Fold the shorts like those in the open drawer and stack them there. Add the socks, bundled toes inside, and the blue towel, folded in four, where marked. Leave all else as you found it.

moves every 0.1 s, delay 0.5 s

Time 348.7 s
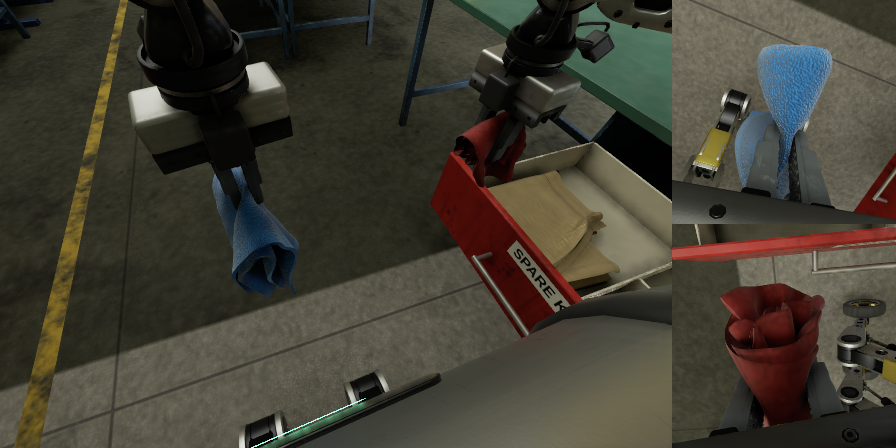C555 R555577341500600500548500412029e612523297 L474564303500600500588500547010e410498271 E480554

B497500500
hold
B499500500
B498500500
B496500500
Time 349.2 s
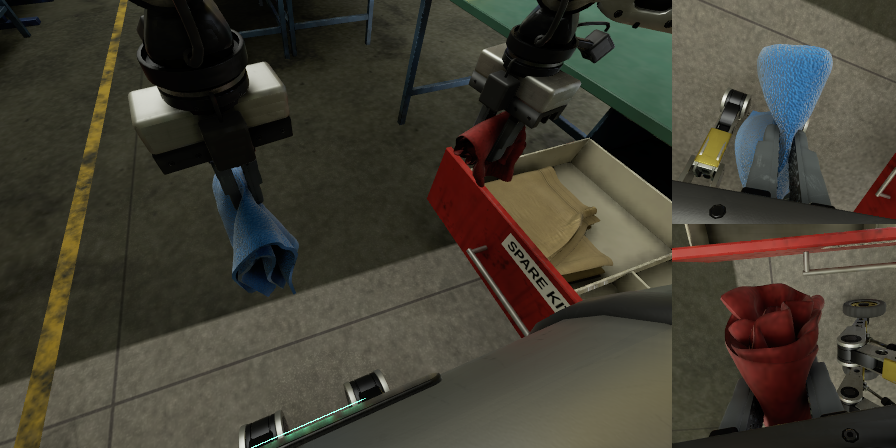C555 R555577341500600500548500412029e612523297 L474564303500600500588500547010e410498271 E480554

B495500500
B494500500
B493500500
B491500500
B490500500
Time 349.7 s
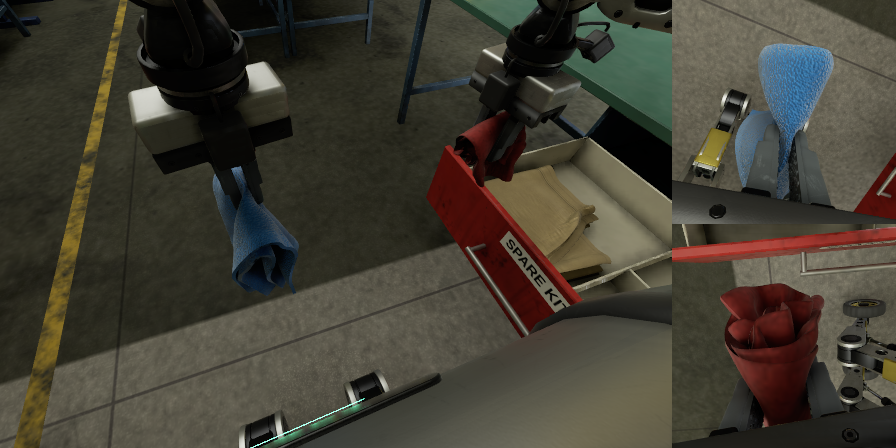C555 R555577341500600500548500412029e612523297 L474564303500600500588500547010e410498271 E480554

B490500500
B491500500
B491500500
B490500500
B490500500
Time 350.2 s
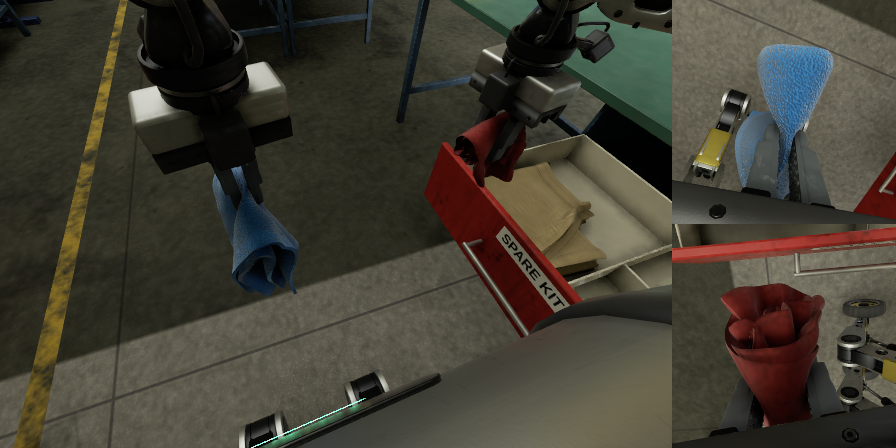C555 R555577341500600500548500412029e612523297 L474565303500600500588500547010e411498271 E480554

B492500500
B493500500
B494500500
B496500500
B498500500
